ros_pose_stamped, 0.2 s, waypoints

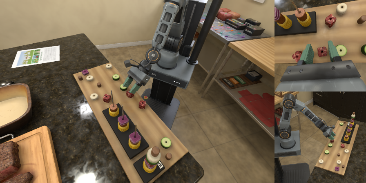R 506 -69 79, 66 -30 -69, -41 -91 1, 44. Base. Camera 908 151 552, -62 -27 -74, -45 89 5
pose: {position: {x: 0.5057, y: -0.0694, z: 0.0790}, orientation: {x: 0.900, y: -0.191, z: 0.383, w: 0.084}}
gripper: {position: 0.0444}
base: {forward: 0.0000, left: 0.0000, turn_left: 0.000}

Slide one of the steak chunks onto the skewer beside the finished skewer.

pose: {position: {x: 0.5055, y: -0.0703, z: 0.0550}, orientation: {x: 0.900, y: -0.190, z: 0.383, w: 0.084}}
gripper: {position: 0.0394}
